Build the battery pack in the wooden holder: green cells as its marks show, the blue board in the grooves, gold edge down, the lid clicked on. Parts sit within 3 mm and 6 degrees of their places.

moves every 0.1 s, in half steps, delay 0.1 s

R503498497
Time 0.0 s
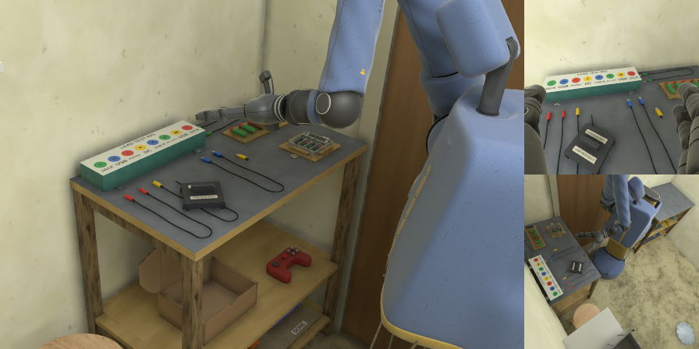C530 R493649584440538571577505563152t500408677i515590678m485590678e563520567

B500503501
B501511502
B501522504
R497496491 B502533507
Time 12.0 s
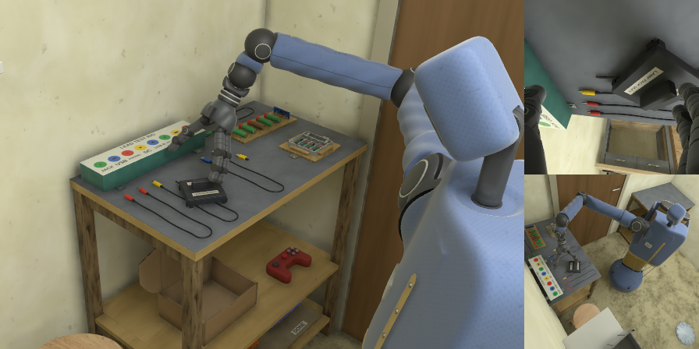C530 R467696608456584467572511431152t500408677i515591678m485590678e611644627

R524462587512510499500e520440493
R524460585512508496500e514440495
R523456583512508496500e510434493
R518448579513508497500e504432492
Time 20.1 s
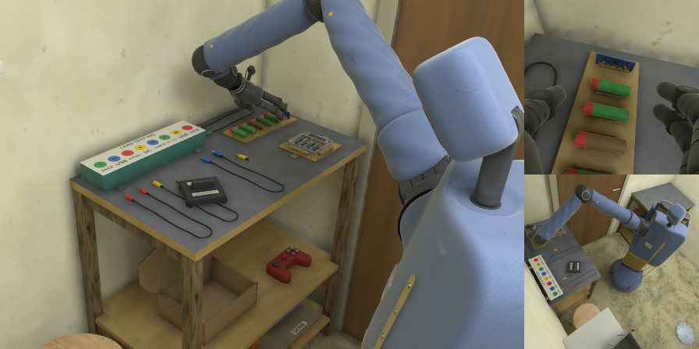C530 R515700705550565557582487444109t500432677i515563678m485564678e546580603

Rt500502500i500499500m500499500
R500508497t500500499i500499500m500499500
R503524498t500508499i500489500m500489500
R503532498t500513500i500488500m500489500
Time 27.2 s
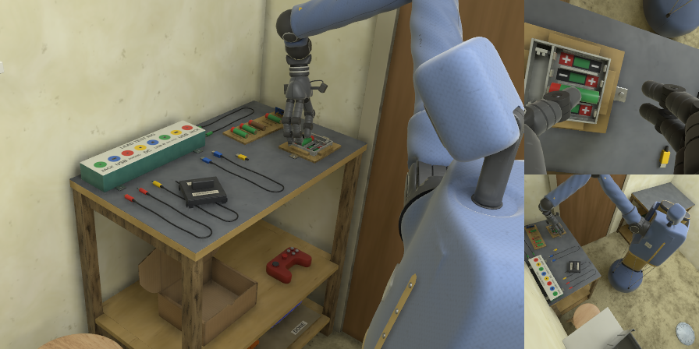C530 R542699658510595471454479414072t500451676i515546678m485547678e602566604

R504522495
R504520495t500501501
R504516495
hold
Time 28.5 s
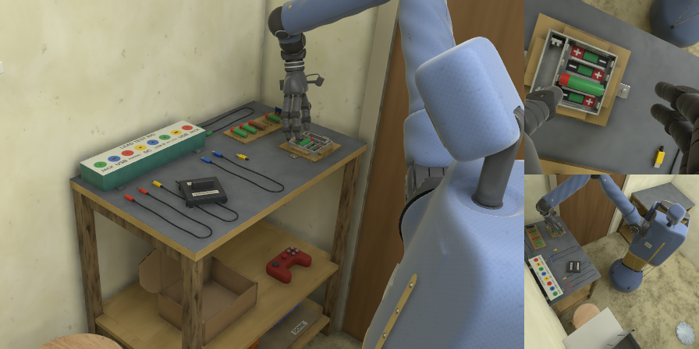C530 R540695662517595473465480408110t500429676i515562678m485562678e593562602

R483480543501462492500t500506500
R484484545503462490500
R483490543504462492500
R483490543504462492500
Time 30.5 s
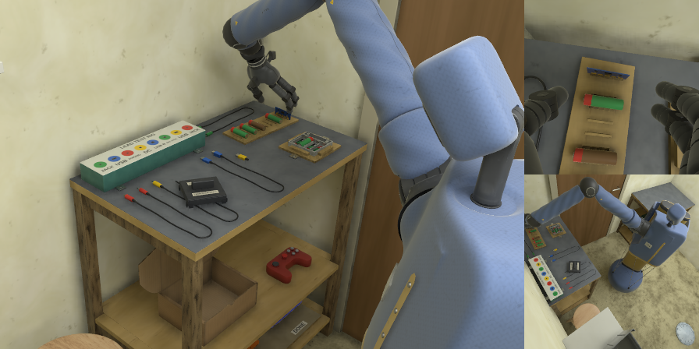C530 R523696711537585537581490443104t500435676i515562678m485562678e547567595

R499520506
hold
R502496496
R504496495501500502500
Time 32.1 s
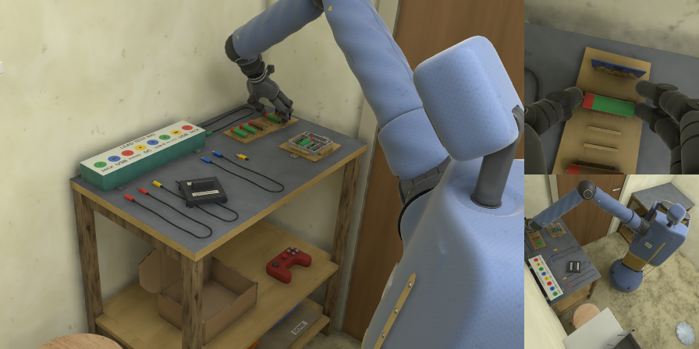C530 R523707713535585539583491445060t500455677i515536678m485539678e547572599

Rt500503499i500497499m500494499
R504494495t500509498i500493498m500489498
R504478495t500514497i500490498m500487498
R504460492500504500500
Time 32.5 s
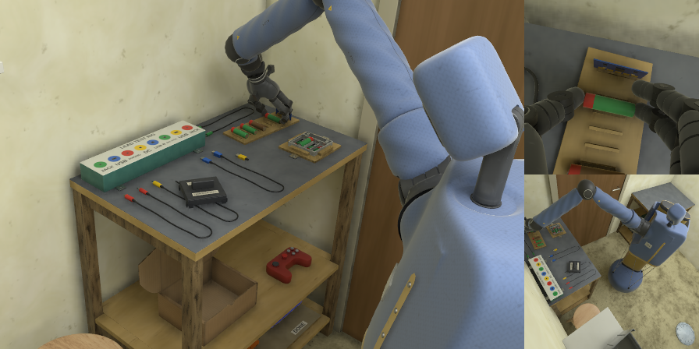C530 R523707712535585539583491445056t500456676i515531677m485538678e547572599

R507444487500516503500t500515497i500493499m500484497
R513442477496528505500i500495499m500482496
R521450469495536506500m500481496
R526458462495538506500
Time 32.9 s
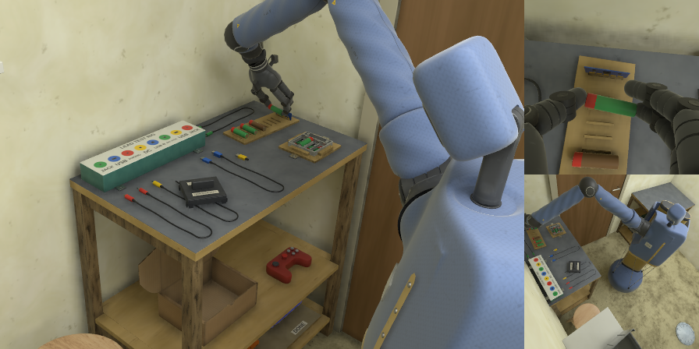C530 R525697709538586533575492435050t500459676i515523675m485540678e548568597

R530468457496538505500
R532476453496538505500
R534484449496540505500
R536488448495540506500
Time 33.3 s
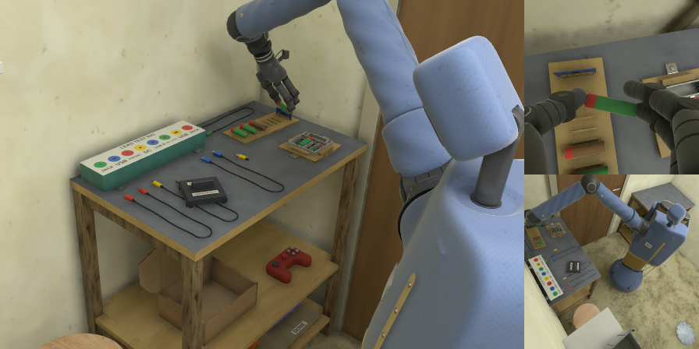C530 R531691700541589520556493417050t500459676i515523675m485540678e553565596

R536492448495538506500
R536496448498538507500
R537496449498538507500
R538496448498538507500
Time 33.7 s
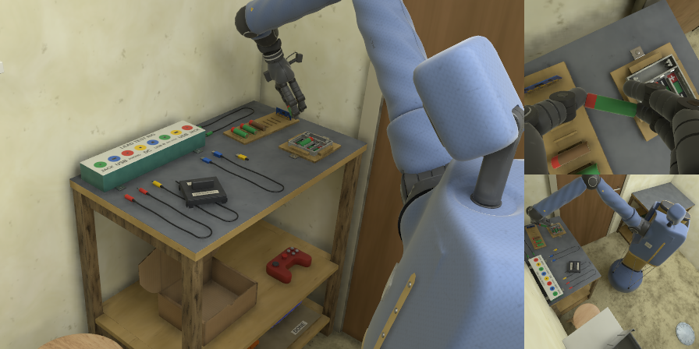C530 R538691690540591508532494405050t500459676i515523675m485540678e562563598

R537496446498540507500
R537498446499540506500
R537498449499538506500
R536500448500538507500e558500506
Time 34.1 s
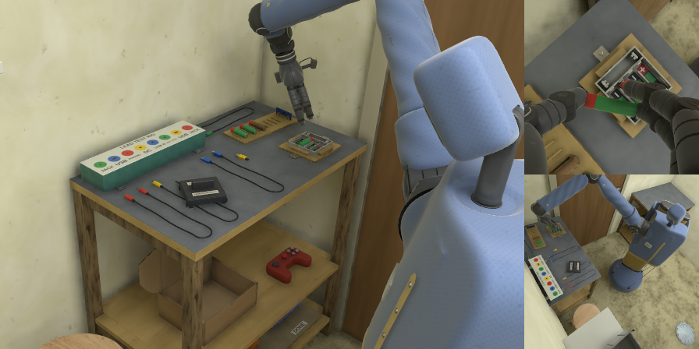C530 R545691679536593497505495400050t500459676i515523675m485540678e577562600

R536504448500538507500e556496500
R537506449500538507500e564502504
R535512451500538507500
R535522453502538506500
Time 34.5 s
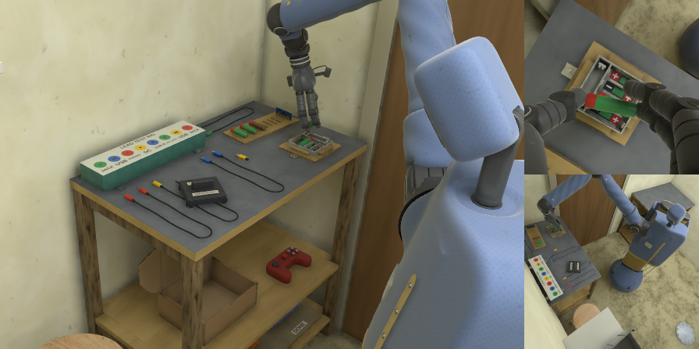C530 R552692668529595489478495403050t500459676i515523675m485540678e592559600

R531534461502538506500
R524540469502534506500
R514540479502524503500
R507532487501512502500
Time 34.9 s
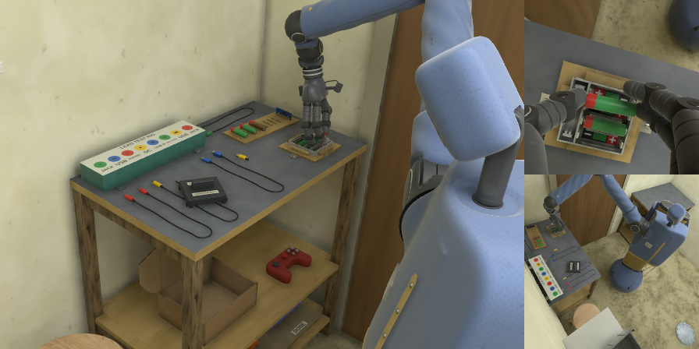C530 R557700661521596484454495411050t500459676i515523675m485540678e610565603

R502516493
R502502496
hold
hold
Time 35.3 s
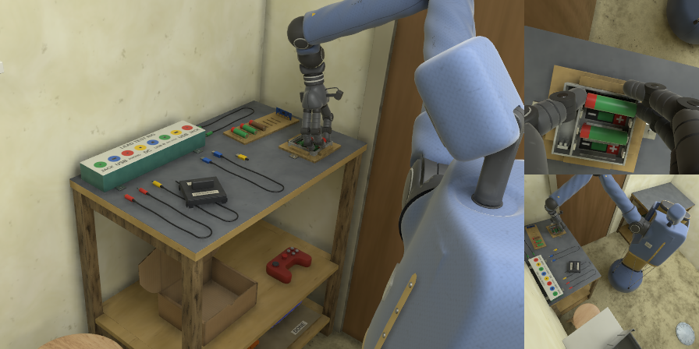C530 R558704660520597484452496413050t500459676i515523675m485540678e614568605

R502496499t500510498m500485497
R502494499t500503499m500495499
Rt500499500i500501500m500501500
R500492497t500498500i500502500m500502500
R499484496498500501500t500497500i500504500m500503500
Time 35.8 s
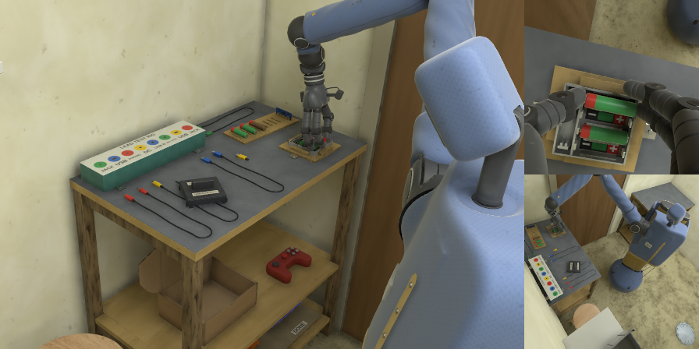C530 R558704660520597484452495413051t500458676i515523675m485541678e614568605

R500476493495500504500t500496500i500505500m500504500
R491470482492500509500t500493501i500519502m500506500
R481470469487500513500t500497501i500519503m500504500
R474480459486500511500i500516502m500502500
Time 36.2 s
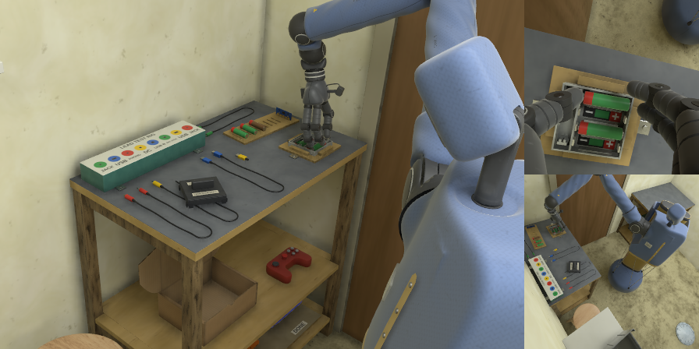C530 R557700659518597481452491413062t500453676i515530676m485545679e615567604

R474492459487500510500
R481504469490500507500
R491510482494500505500
R498516491i500501500
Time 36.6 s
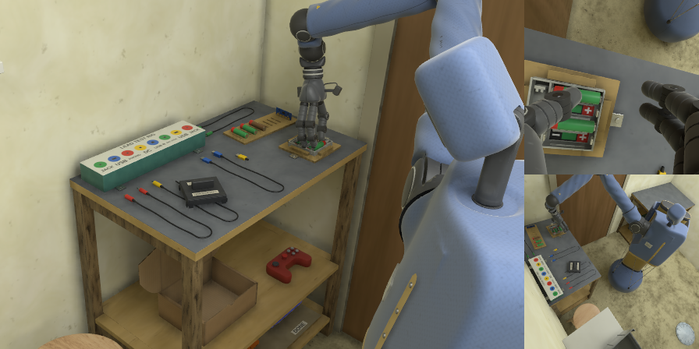C530 R551698651511596473453481414071t500452677i515545678m485547678e619569604

R499518496
R500518497498500501500
R502516496
hold
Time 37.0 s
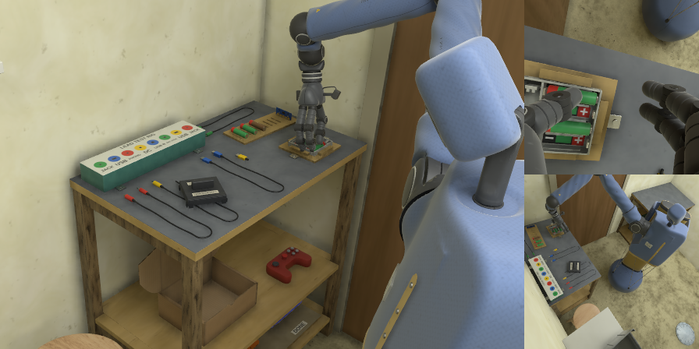C530 R551700651510595472453480414071t500453676i515546678m485547678e619570605

Rt500498501
hold
Rt500497501
R501510494t500493501i500504500m500503499
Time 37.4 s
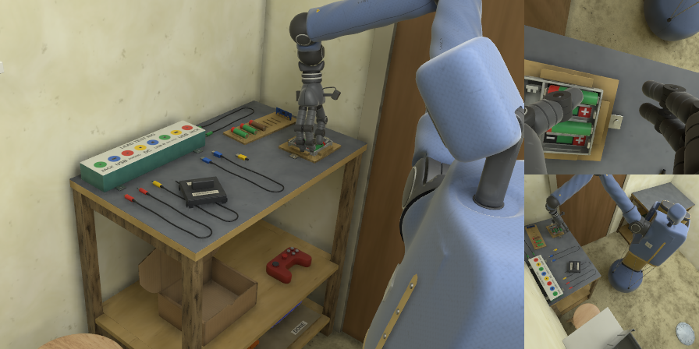C530 R551701651511596473453481414070t500454676i515546678m485547678e619571605

R498494497494498502500t500483501i500513501m500512500
R496478501493494500500t500475500i500516500m500515499
R488468507495486496500t500476499m500512500e448494504
R482464509495478494500t500493500e421488505
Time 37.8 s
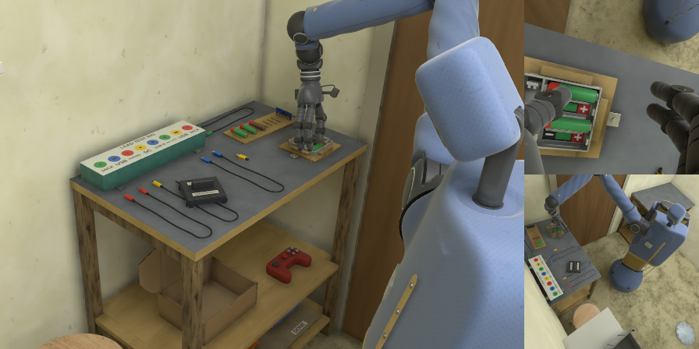C530 R550699651512595471455480413101t500435677i515559678m485558678e617570605

R477468513496474491500t500504500e400484501
R474474515497474490500
R472480516497474490500
R471484517499474488500t500502500
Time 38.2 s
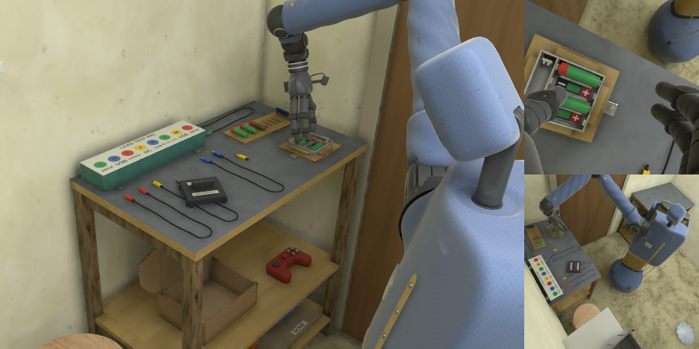C530 R545693655523593472470480407105t500435676i515562678m485562678e600565604

R467488520500472490500
R464490522502470489500
R463492524502468489500
R459492526502466486500e363502469
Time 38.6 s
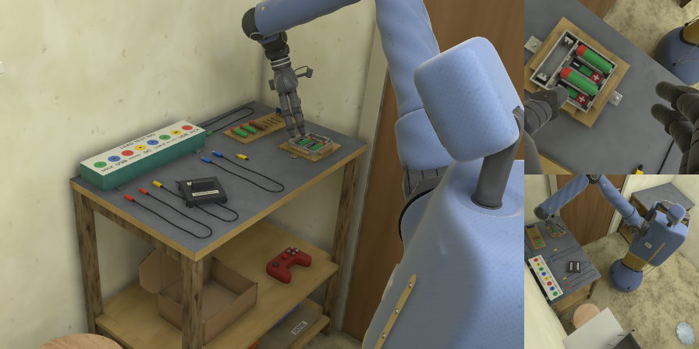C530 R538691660536591478488481403104t500436676i515562678m485562678e576562600

R459494526502464486500e366508466
R459496526503464488500e379514467
R459500526504464489500e398522472
R461498528506464488500e407524473
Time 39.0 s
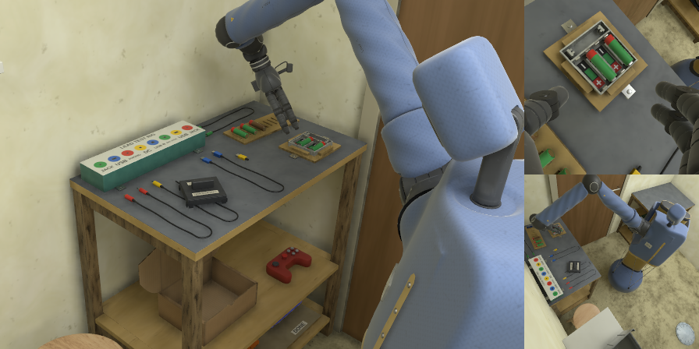C530 R530691667549586489512482402104t500436676i515562678m485562678e551562593

R459496526506464488500e419524476
R461496525507464487500e435528484
R461498525509464488500e448528492
R461498525509466488500e454526490
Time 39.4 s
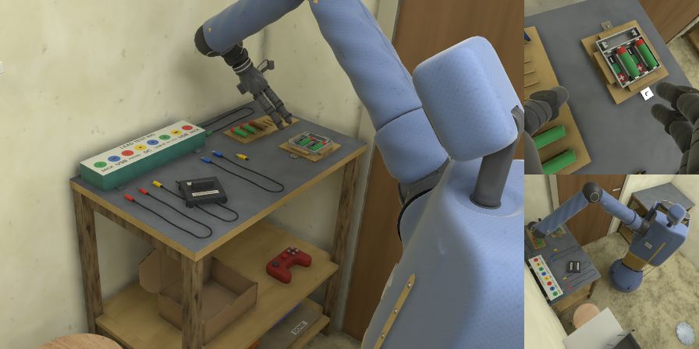C530 R522691673558581507535483408104t500436676i515562678m485562678e535564587

R462498526510466490500e462524494
R461500525510464490500e474524502
R462502526510464490500e483524508
R464504525510464490500e488524511
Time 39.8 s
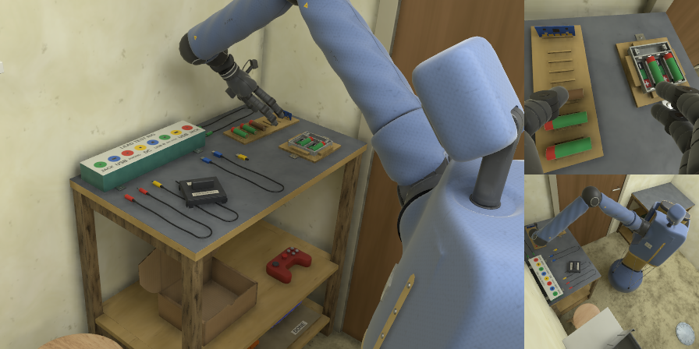C530 R513691679560576526556485418104t500436676i515562678m485562678e528567585

R464508525511464492500e495524514
R465512524512464493500e503524518
R470520520512464493500e507526522
R475526517512468493500e505528524
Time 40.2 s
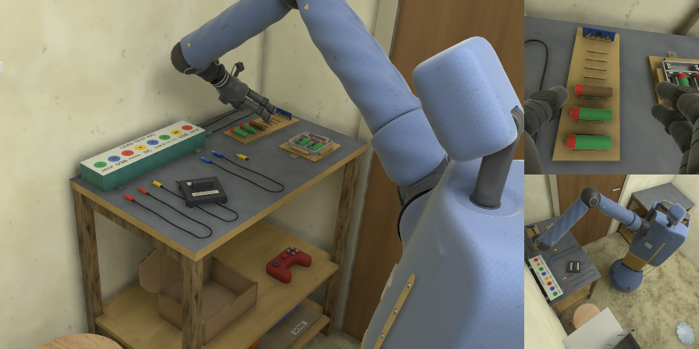C530 R505694686555570546574486434104t500436676i515562678m485562678e528570587

R481528512508478497500e495530519
R492528506504490499500e488530514
R498514501
R500502497
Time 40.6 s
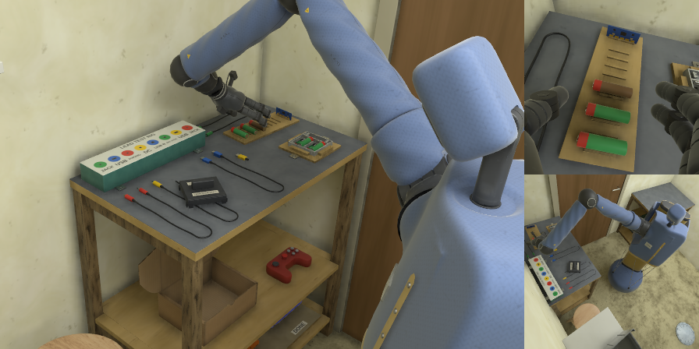C530 R502700689550565557581487443104t500436676i515562678m485562678e529573590

hold
hold
R505510496500502500500t500506500i500494500m500494500
R506526495t500512500i500487500m500488500
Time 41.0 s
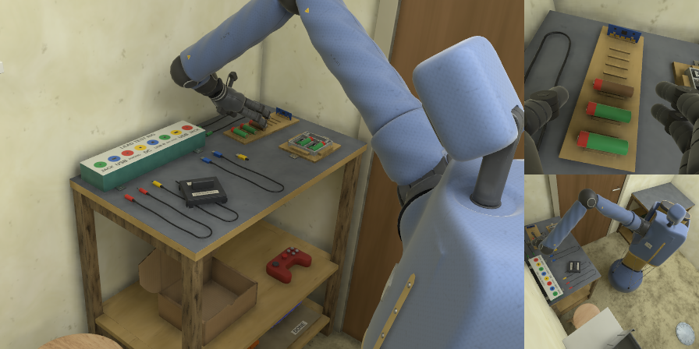C530 R501700689550566557581487443103t500436676i515562678m485562678e529574590

R506530495500502500500i500487500m500488500
R504524495500502500500t500508500i500488500m500488500
R502510496t500504500i500488500m500488500
R500502497t500504500i500488500m500488500
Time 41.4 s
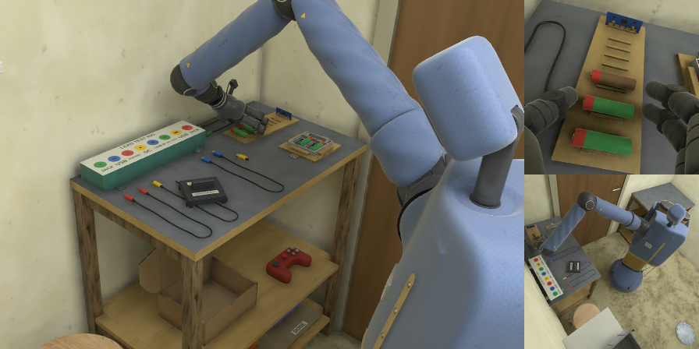C530 R502707688551566556580487442077t500448676i515548678m485548678e527577591

Rt500511500i500488500m500488500
Rt500512500i500495500m500495500
Rt500512500i500495500m500495500
Rt500501500i500499500m500496499
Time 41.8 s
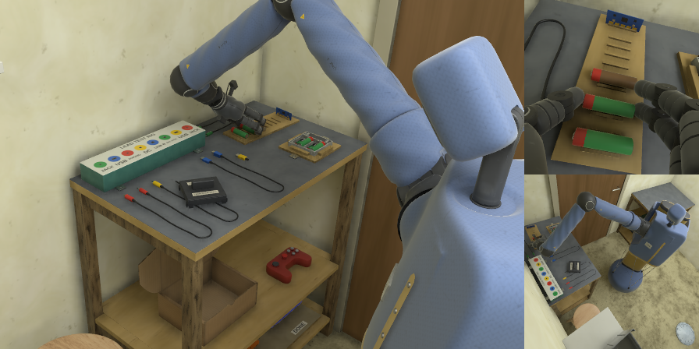C530 R502707688551566556580487442059t500456677i515536678m485539679e527578592

Rt500505499i500495499m500489498
R503492498t500510497i500491498m500484496
R505476496t500513497
R508458494500498500500t500515497i500491498m500483497
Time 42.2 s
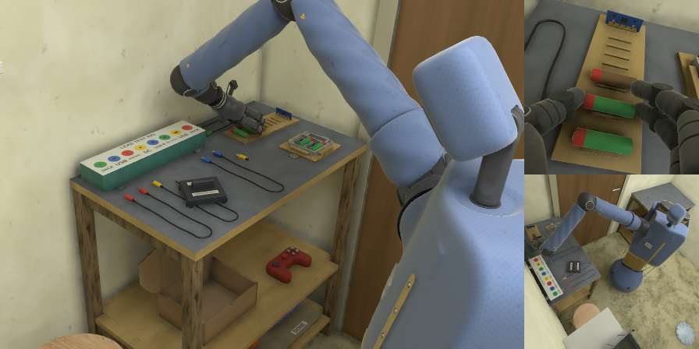C530 R502706688551566556580487442054t500457676i515530677m485539678e527578592

R516448491500484500500
R525450486498468501500m500481496
R535454483498460501500
R541462481498460501500
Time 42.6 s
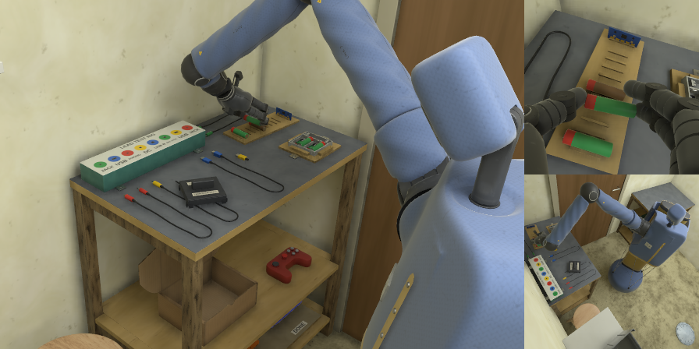C530 R505697686542566562588487455050t500459676i515523675m485540679e536567590

R544472479500460500500
R547478476499460498500
R549482475497460500500
R552484476498460501500
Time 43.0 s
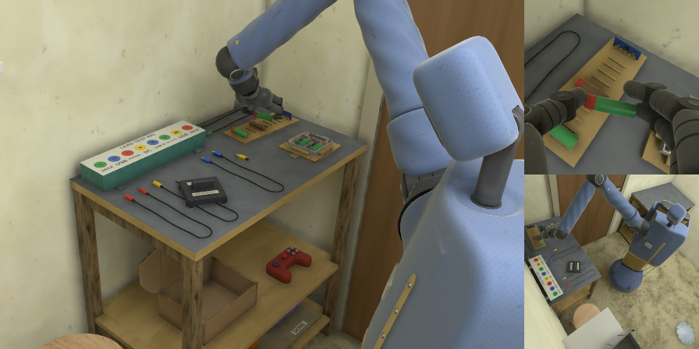C530 R514692682522567571597486482050t500459676i515523675m485540679e558554590

R552490476498462501500
R550494477497462500500
R547496476497462500500
R549496475498462501500e621490493
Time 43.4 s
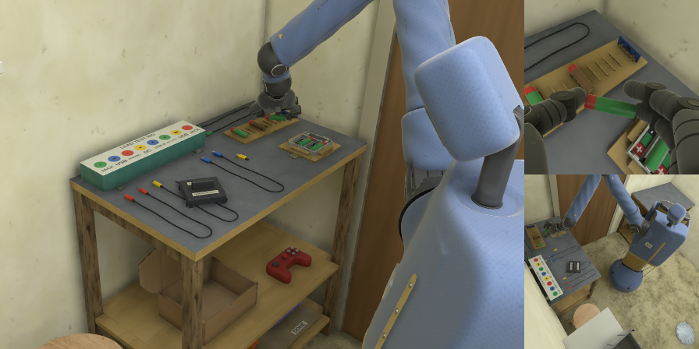C530 R523691678501568574599487511050t500459676i515523675m485540679e584547589

R549496475498462501500e620492489
R550496477498462501500e623498487
R550498477497460500500
R551500478497460500500
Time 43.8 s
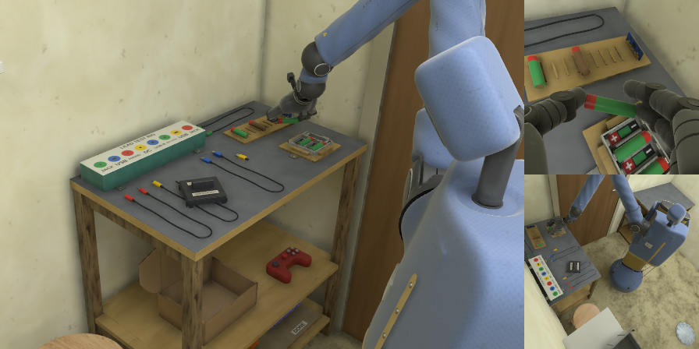C530 R532691673481568571592487537050t500459676i515523675m485540679e609543586

R551500478497460500500
R549502478498460501500
R549506478498458501500
R549512478497458500500
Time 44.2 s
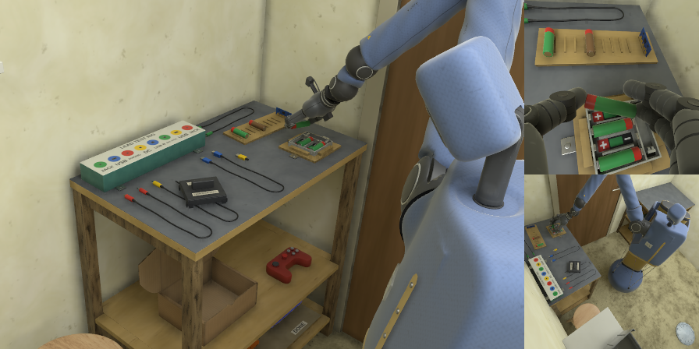C530 R542692668462569562578488562050t500459676i515523675m485540679e633545580

R545516480499458498500
R542524483499460498500
R532530486499468498500
R521532491497480500500
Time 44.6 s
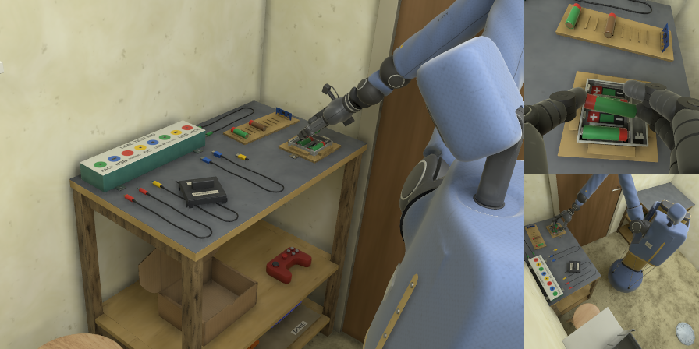C530 R550696665447569548557487581050t500459676i515523675m485540679e649549577

R508522497
R502510496500498500500
hold
R500496497
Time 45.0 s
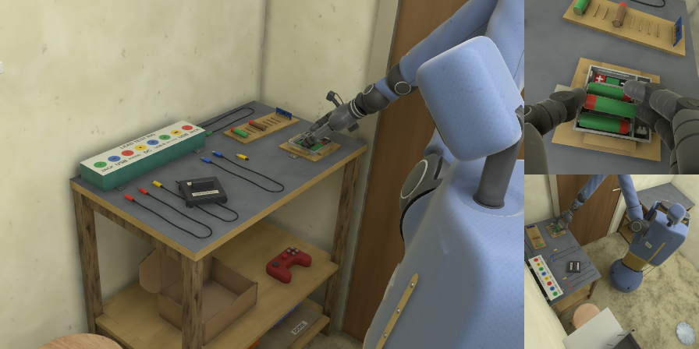C530 R552701664444569545552488585050t500459676i515523675m485540679e652553579

hold
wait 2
R499498498
hold
hold
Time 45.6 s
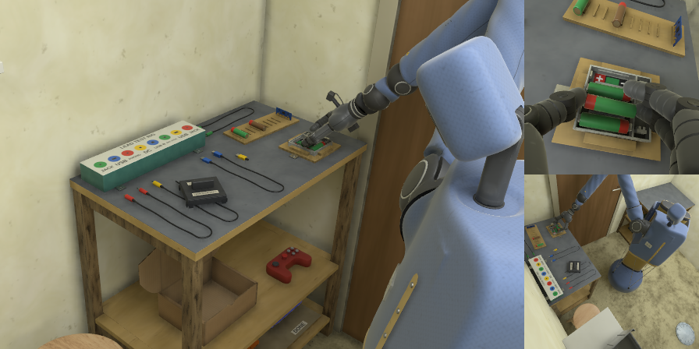C530 R552701664444570545552488585050t500459676i515523675m485540679e651553579

R500496500
hold
R499498498
R497504500500498500500
R496506501500496500500
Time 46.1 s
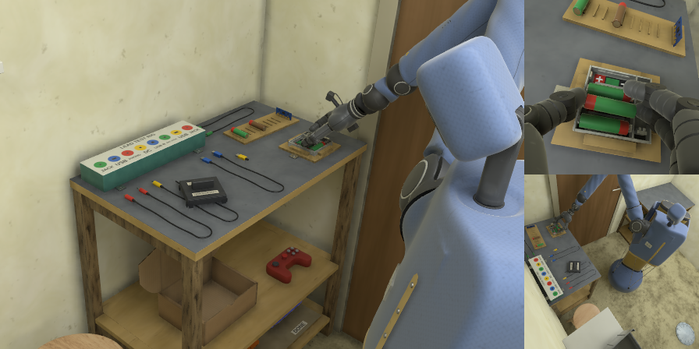C530 R551701664444570545552488585050t500459676i515523675m485540679e651553579

R496506501
hold
R500500497
hold
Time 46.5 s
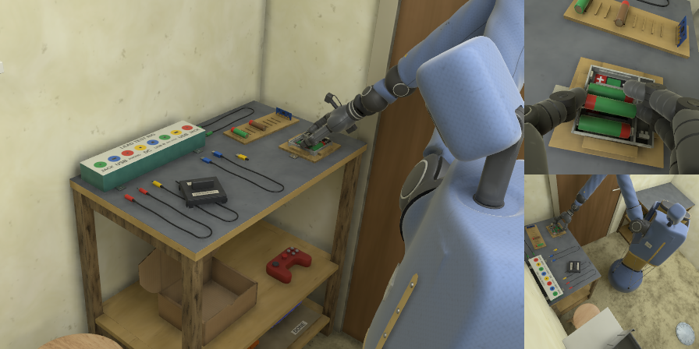C530 R551703665443570544550488585050t500459676i515523675m485540679e651554581

R502498499
hold
Rt500508499m500487498
R500496497t500502500m500497500
R500494497t500499500i500501500m500501500
R500492497t500498500i500503500m500502500
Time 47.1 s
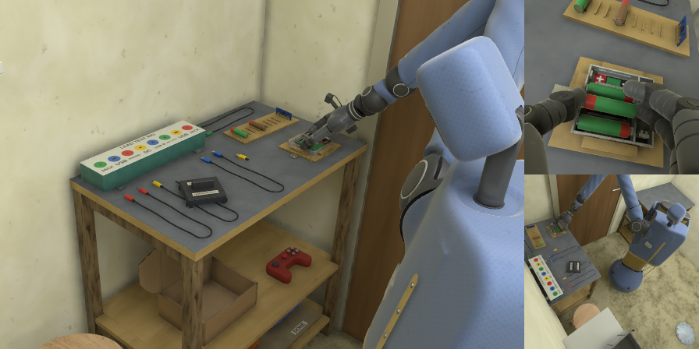C530 R551703665443570544550488585051t500458676i515523675m485540679e651555581

R502490499t500497500i500504501m500503500
R500482500503500498500t500495500i500508501m500505500
R505474504506500495500t500494500i500519502m500505499
R517468515511500492500t500497500i500518502
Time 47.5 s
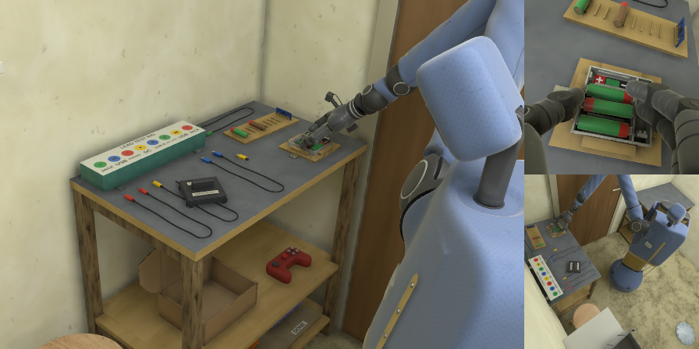C530 R551701665443570544550487585058t500455676i515527676m485544679e651553580

R526472528514500489500i500514501m500501499
R531482534514500489500
R530496533513500490500i500503500
R523504523510500493500
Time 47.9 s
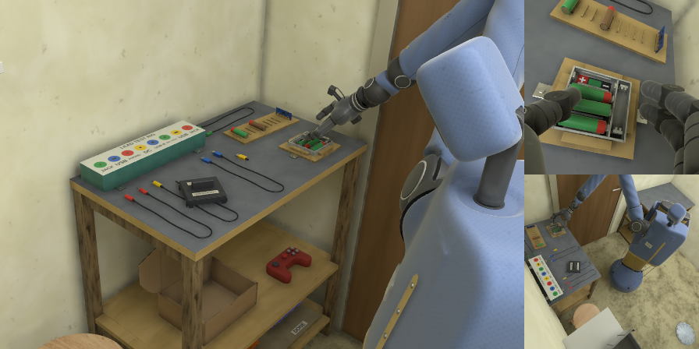C530 R555696670448569550549476584071t500451676i515545678m485546678e649549577

R513512510
R504516502
R500518497
R500520497
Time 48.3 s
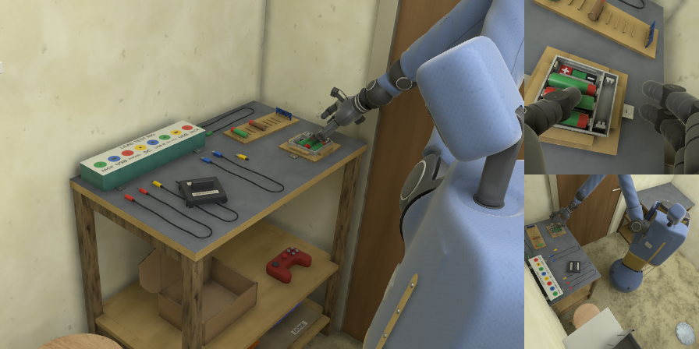C530 R559699674450569553548471583071t500452676i515546678m485546678e648550579

R502520499502500499500
R500518500t500497501
hold
Rt500495501
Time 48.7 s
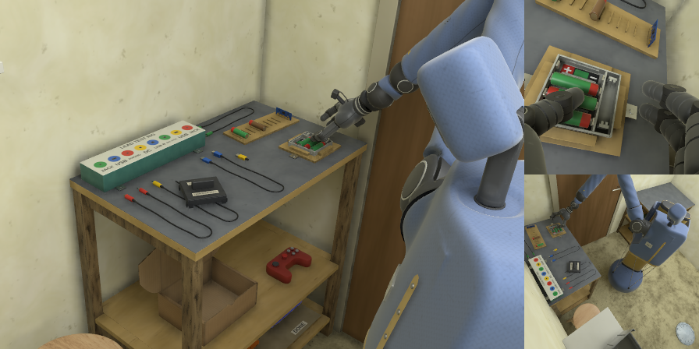C530 R558700673449568552548473583068t500456675i515546678m485546678e649552580

Rt500494502
R498508501504502495500t500488502i500505500m500505500
R494492502504506495500t500477501i500514500m500513500
R483476501505512496500t500471500i500516500m500515500
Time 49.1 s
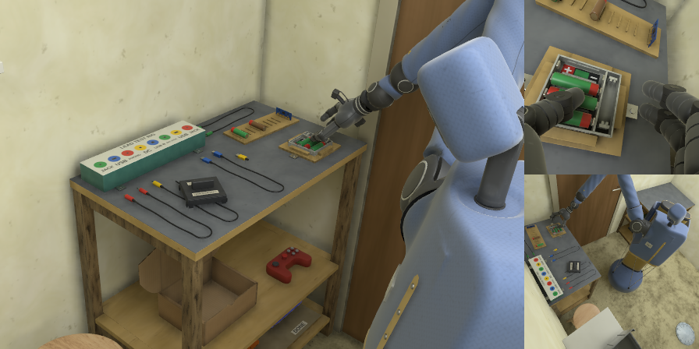C530 R559700673449568552549474583069t500455676i515547678m485547678e649552580

R468464497504524499500t500472499i500512500
R458460497503534500500t500491499m500506500
R449466499501540502500t500505500
R446476501500540503500t500510500e424490525
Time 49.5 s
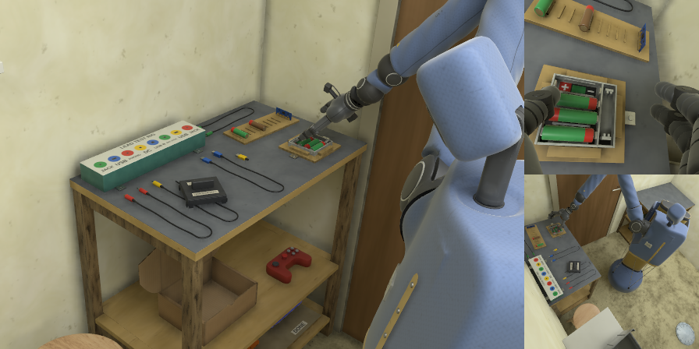C530 R553695674457568559561473575113t500426676i515562678m485561678e643547578

R444486502500540503500e446516541
R442488504500542503500e444528548
R442492504501542504500e418522550
R441492502501540504500
